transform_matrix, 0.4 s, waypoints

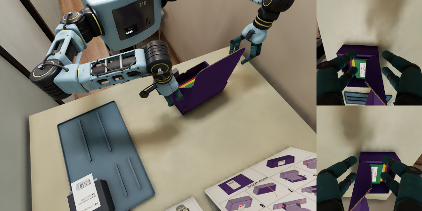R 471 -98 184, 1 19 -98, -100 6 0, 46, tips 19 -31 131, 19 31 131, -19 31 131, -19 -34 131. L 503 272 185, -2 -19 -98, 100 -5 -2, 46, tips 19 31 131, 19 -31 131, -19 -32 131, -19 35 131. Base. Camera 716 -313 706, -40 26 -88, 60 80 -3
right matrix: -0.056 -0.998 0.009 0.471 -0.980 0.057 0.191 -0.098 -0.191 0.002 -0.982 0.184; gripper: 0.046; thumb: 0.019 -0.031 0.131; index: 0.019 0.031 0.131; middle: -0.019 0.031 0.131; ring: -0.019 -0.034 0.131
left matrix: 0.045 0.999 -0.025 0.503 0.980 -0.049 -0.191 0.272 -0.192 -0.015 -0.981 0.185; gripper: 0.046; thumb: 0.019 0.031 0.131; index: 0.019 -0.031 0.131; middle: -0.019 -0.032 0.131; ring: -0.019 0.035 0.131
base: 0.000 0.000 0.000

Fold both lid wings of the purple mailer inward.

right matrix: -0.001 -1.000 0.000 0.507 -0.976 0.001 0.218 -0.104 -0.218 0.001 -0.976 0.201; gripper: 0.044; thumb: 0.019 -0.030 0.131; index: 0.019 0.030 0.131; middle: -0.019 0.030 0.131; ring: -0.019 -0.030 0.131
left matrix: 0.167 0.985 -0.033 0.541 0.961 -0.170 -0.218 0.273 -0.220 0.005 -0.975 0.202; gripper: 0.045; thumb: 0.019 0.030 0.131; index: 0.019 -0.030 0.131; middle: -0.019 -0.031 0.131; ring: -0.019 0.030 0.131
